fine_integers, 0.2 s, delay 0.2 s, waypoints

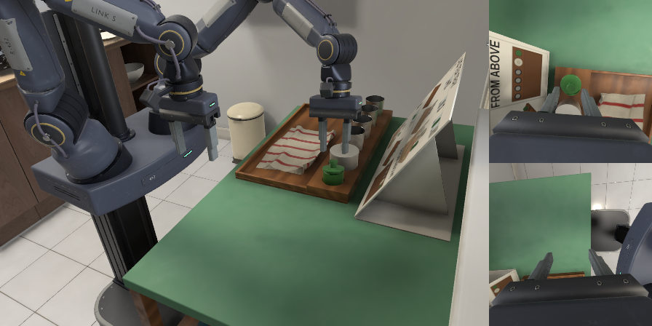R 396 -117 206, 0 0 -100, -100 -9 0, 70. L 578 154 117, 9 -24 -97, -99 -9 -7, 42. Base. Camera 889 -600 571, -53 68 -51, 82 56 -10
39582,-11692,20576,23142,-21176,21,6970,57825,15365,11670,22105,-20380,3556,4197,0,0,0

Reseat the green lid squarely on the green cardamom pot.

39575,-11683,20568,23115,-21166,20,6970,57882,15366,11486,22119,-20380,3598,4197,20,-9,3
